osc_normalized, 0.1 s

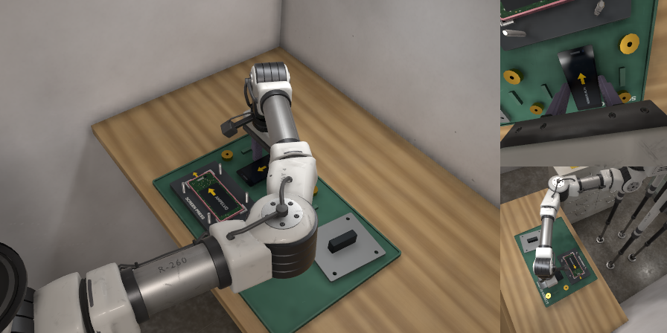R 746 323 25, 0 0 -100, -20 98 0, 53. Base. Camera 399 -345 819, 29 62 -73, 91 -41 1

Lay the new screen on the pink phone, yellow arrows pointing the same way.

[0.001, 0.000, 0.015, 0.000, 0.000, 0.000, 0.14, 0.000, 0.000, 0.000]
